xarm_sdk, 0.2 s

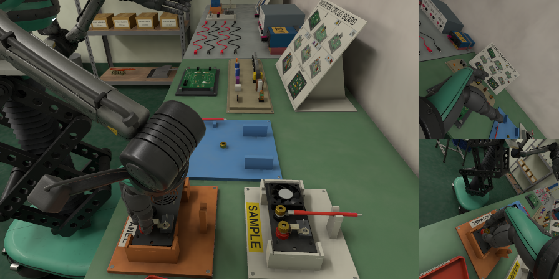R 278 -612 57, 1 0 -100, -23 97 0, 7, tips 17 36 125, 25 60 127, 6 57 125, -10 42 58, -21 41 53. L 448 10 268, 41 -88 -21, -88 -45 13, 96, tips 15 12 123, 21 -106 124, 4 -106 125, -13 -107 122, -28 -104 102. Camera 300 -926 399, 21 80 -56, 96 -27 -3
right.set_servo_cartesian([278.1, -612.4, 57.1, -179.7, 0.3, -166.5])
right.set_gripper_position(66)
right.move_thumb(17.3, 35.8, 124.7)
right.move_index(24.6, 59.6, 126.5)
right.move_middle(5.6, 56.9, 124.9)
right.move_ring(-9.7, 41.8, 58.4)
right.move_little(-21.3, 40.6, 53.1)
left.set_servo_cartesian([447.7, 10.0, 267.7, 147.9, -75.4, -32.0])
left.set_gripper_position(850)
left.move_thumb(15.0, 12.0, 123.1)
left.move_index(21.1, -105.6, 124.2)
left.move_middle(4.0, -106.2, 125.3)
left.move_ring(-12.6, -106.9, 121.5)
left.move_little(-28.1, -104.4, 102.2)

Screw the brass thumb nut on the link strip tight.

right.set_servo_cartesian([279.1, -611.1, 57.2, -179.8, 0.4, -158.7])
right.set_gripper_position(0)
right.move_thumb(15.8, 38.8, 123.7)
right.move_index(23.7, 56.1, 125.6)
right.move_middle(6.3, 56.6, 124.4)
right.move_ring(-9.7, 41.4, 60.8)
right.move_little(-21.4, 39.8, 55.6)
left.set_servo_cartesian([447.5, 9.9, 267.7, 147.9, -75.4, -32.0])
